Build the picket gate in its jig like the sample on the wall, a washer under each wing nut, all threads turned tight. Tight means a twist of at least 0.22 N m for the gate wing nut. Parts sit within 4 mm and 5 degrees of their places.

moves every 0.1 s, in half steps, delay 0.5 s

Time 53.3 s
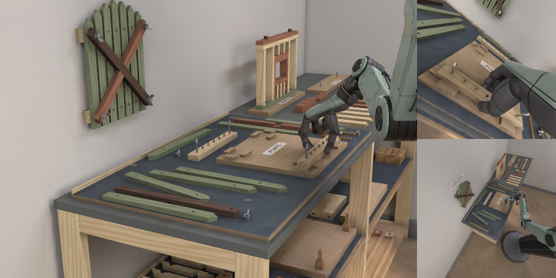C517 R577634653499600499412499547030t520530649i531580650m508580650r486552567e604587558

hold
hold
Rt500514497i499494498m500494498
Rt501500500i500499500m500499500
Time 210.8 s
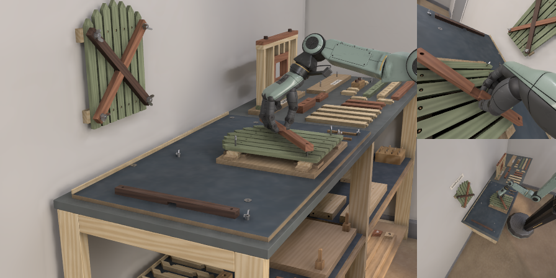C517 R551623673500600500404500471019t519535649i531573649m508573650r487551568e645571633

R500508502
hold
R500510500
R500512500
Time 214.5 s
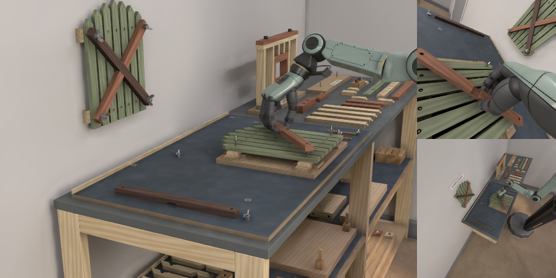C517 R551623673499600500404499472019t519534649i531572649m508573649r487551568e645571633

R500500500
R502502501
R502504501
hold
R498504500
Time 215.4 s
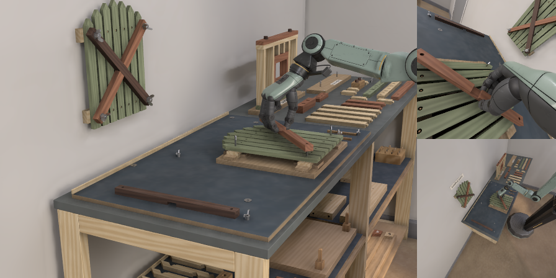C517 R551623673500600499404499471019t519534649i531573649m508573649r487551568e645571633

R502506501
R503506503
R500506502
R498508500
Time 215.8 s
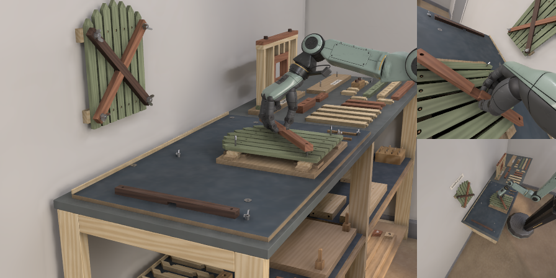C517 R550623673500600499404500472019t519534649i530572649m508572649r487551568e644571633

R496508499
R495508497
R498508499
R500508500
R502508501
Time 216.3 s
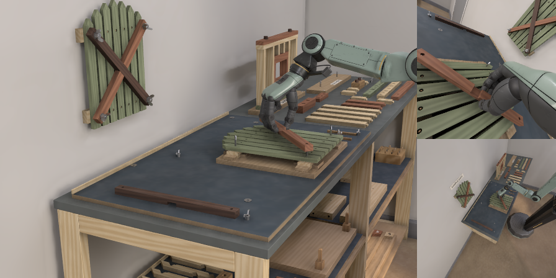C517 R551623673500600499404499471019t519535649i530573649m508573650r487551568e645571633

R503508505
R501510504
R499510502
R498512500
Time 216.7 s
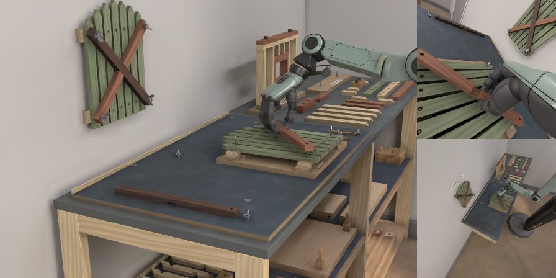C517 R550623673500600499404499471019t519534649i530572649m508572650r487551568e645571633

hold
hold
R498510500
R500506500498500500500
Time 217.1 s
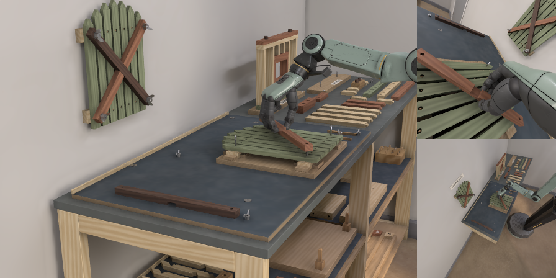C517 R551624673500600499404499471019t519535649i530573649m508573650r487551568e645571633

R500502500
R500500502
R502502501498500500500
R502504501
hold
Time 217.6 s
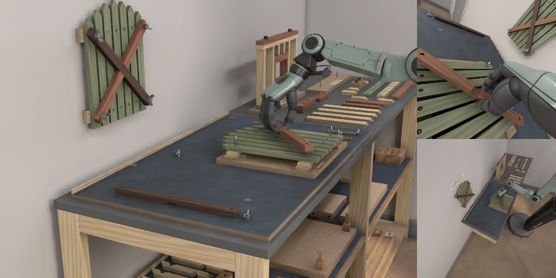C517 R550624673500600499404499471019t519535649i530573649m508573650r487551568e644571633

R498504500
R494506500
R494506500
R496506501
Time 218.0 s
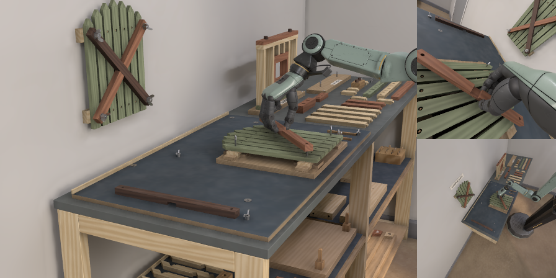C517 R551623673499600498404498471019t519535649i530573650m508573650r487551568e645571633

R499506502
R502506501
R504506501
R502506500
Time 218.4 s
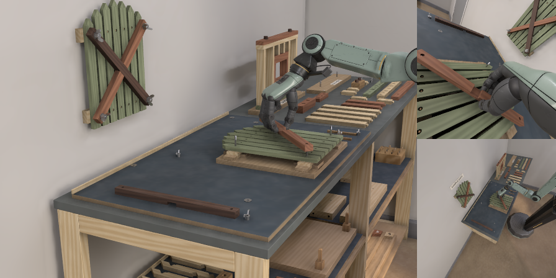C517 R550623673499600497404498471019t519534649i530573649m508573650r487551568e644571634

R498508499
R496508499
R494508501
hold
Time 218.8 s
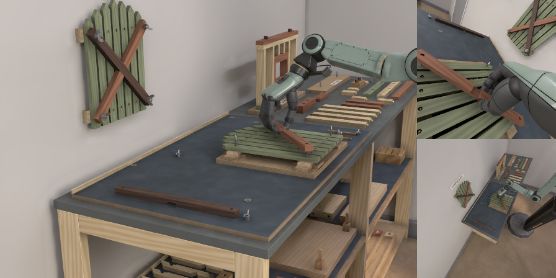C517 R551623673499600497404498471019t519535649i530573649m508573650r487551568e645571634

R499508502
R502508501t502526492
R504508499
R501510498
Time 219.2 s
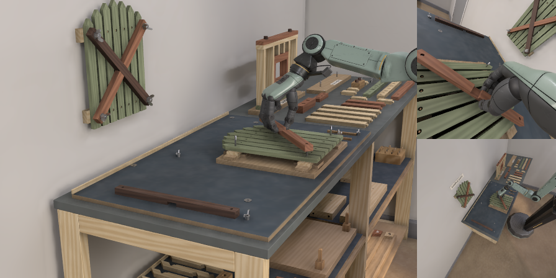C517 R551623673499600497404498471019t519535649i530573649m508573650r487551568e644571634

R500510498
R500512498
R498514500
R498514500500500498500
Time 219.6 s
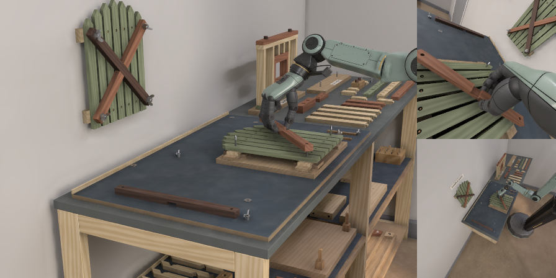C517 R551623673499600497404498471019t519535649i530573649m508573650r487551568e645571634

hold
hold
R500508500
R500504500498500500500
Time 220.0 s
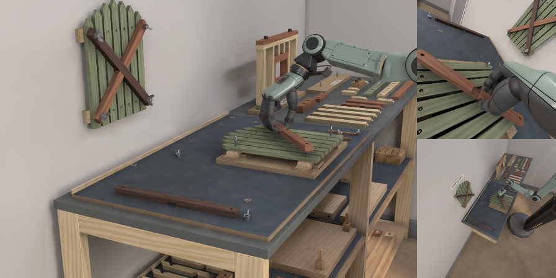C517 R551624673499600497404498471019t519535649i530573649m508573650r487551568e645571633

R500502500
R500500500498500500500
R502502501
R504504501
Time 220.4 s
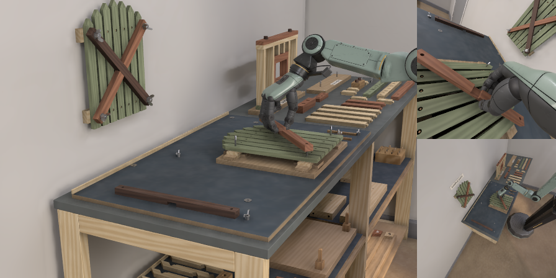C517 R551624673499600497404499471019t519535649i530573649m508573650r487551568e644570634

R500504500
R498506499
R496506499
R493506498
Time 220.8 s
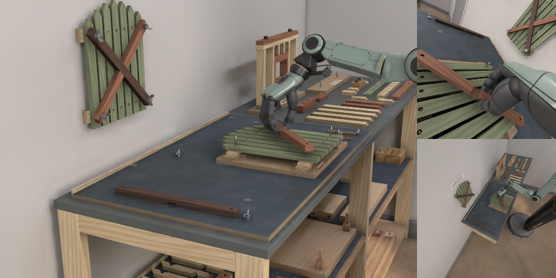C517 R551623673499600497404498471019t518534649i530573649m508573650r487551568e645571634

R496506499
R500506500
R502506501
R505506503
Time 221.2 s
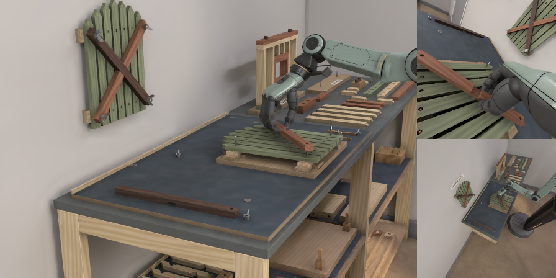C517 R551624673499600496404498472019t518534649i530573649m508573650r487551568e645571634

R502508501
R498508500
R496508499
R495508495
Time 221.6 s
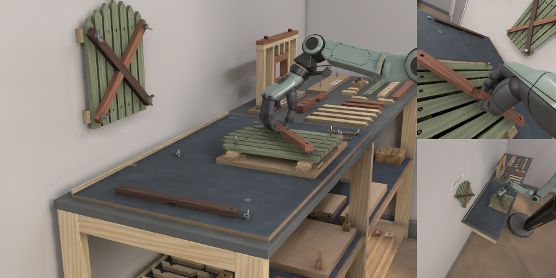C517 R551624673499600496404498472019t518534649i530572649m508572650r487551568e644571634

R497508497
R500508500
R502508501
R503508505
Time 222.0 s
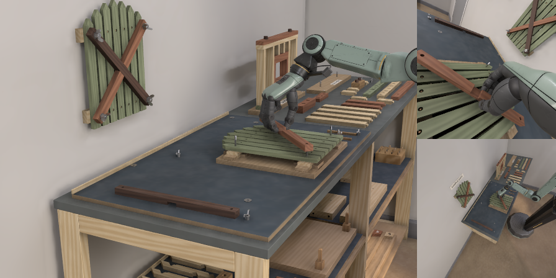C517 R551624673499600496404498471019t518534649i530573649m508573650r487551568e644571634

R501510504
R499510502
R498512500
hold
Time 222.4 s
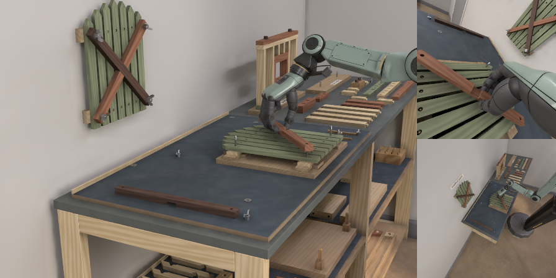C517 R551624673499600496404498472019t518534649i530572649m508573650r487551568e644571634

hold
R500508500
R500504500
R498502500
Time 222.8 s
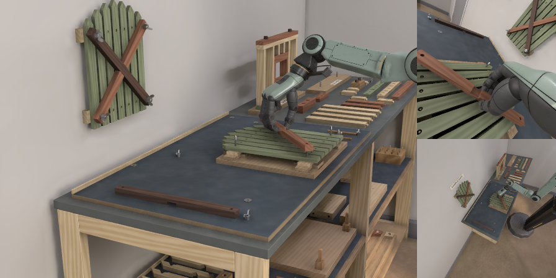C517 R551624673498600496404497471019t519534649i530573649m508573650r487551568e644570634

R500498500
R500496500
hold
hold
R500498500
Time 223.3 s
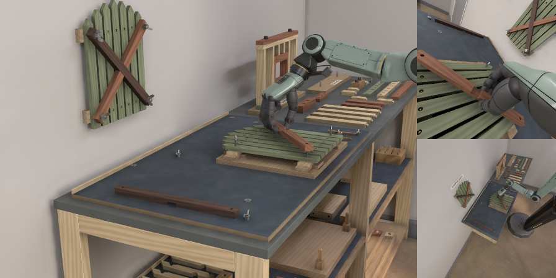C517 R551624673499600496404498471019t519534649i530573649m508573650r487551568e644571634

hold
hold
hold
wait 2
R502498500500498500500
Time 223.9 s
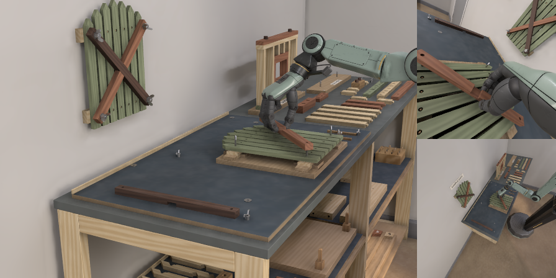C517 R551623673499600496404498471019t518534649i530573649m508573650r487551568e644571634

hold
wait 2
R500502500
R500504500
hold
